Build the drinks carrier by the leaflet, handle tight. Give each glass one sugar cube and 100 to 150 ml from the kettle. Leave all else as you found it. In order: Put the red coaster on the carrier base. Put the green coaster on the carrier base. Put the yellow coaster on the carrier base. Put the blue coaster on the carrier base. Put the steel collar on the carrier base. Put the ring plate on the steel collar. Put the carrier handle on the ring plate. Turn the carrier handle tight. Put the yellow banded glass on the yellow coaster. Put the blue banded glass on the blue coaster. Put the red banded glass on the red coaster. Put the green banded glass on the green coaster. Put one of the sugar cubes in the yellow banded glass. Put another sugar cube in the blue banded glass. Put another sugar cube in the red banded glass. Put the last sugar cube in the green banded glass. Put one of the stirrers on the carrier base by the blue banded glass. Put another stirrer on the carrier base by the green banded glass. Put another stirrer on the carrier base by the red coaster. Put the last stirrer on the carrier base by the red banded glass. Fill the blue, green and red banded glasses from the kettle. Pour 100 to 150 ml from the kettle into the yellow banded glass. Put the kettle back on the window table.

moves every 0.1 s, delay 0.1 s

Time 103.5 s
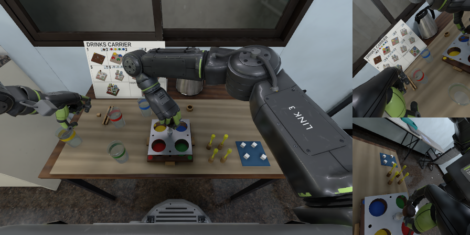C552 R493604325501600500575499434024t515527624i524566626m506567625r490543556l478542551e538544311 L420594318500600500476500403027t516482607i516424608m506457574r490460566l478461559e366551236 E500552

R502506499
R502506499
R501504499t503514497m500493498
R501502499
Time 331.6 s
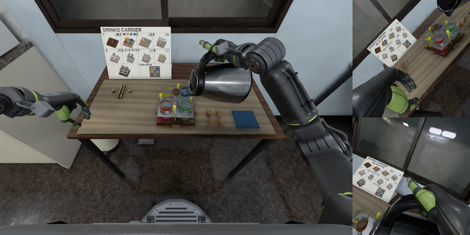C552 R528573370465585538494457590000t565596579i522544572m505541564r488540559l470548562e596588290 L420593317501600500476500403019t515470625i524436625m507436626r490460566l479461559e365551234 E500552

hold
hold
hold
hold
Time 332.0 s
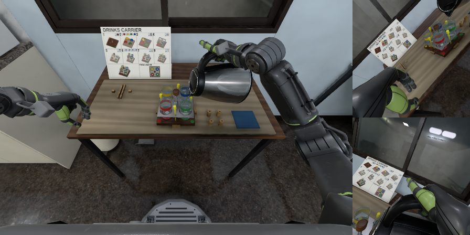C552 R528573370465585538494457590000t565596579i522544572m505541564r488540559l470548562e596588290 L420593317501600500476500403019t515470625i524436625m507436626r490460566l479461559e365551234 E500552

hold
hold
hold
hold
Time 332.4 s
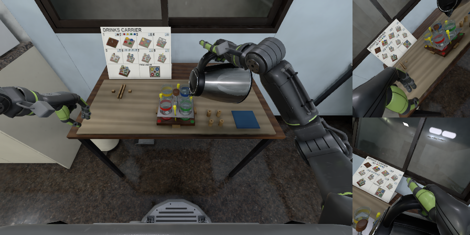C552 R528573370465585538494457590000t565596579i522544572m505541564r488540559l470548562e596588290 L420593317501600500476500403019t515470625i524436625m507436626r490460566l479461559e365551234 E500552

hold
hold
hold
hold
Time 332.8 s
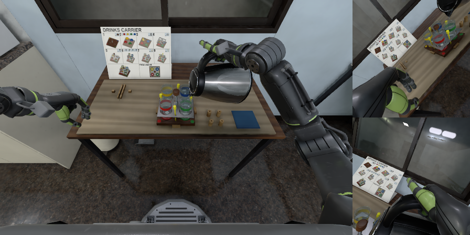C552 R528573370465585538494457590000t565596579i522544572m505541564r488540559l470548562e596588290 L420593317501600500476500403019t515470625i524436625m507436626r490460566l479461559e365551234 E500552

hold
hold
hold
hold
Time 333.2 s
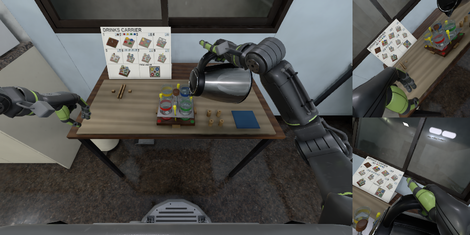C552 R528573370465585538494457590000t565596579i522544572m505541564r488540559l470548562e596588290 L420593317501600500476500403019t515470625i524436625m507436626r490460566l479461559e365551234 E500552

hold
hold
hold
hold
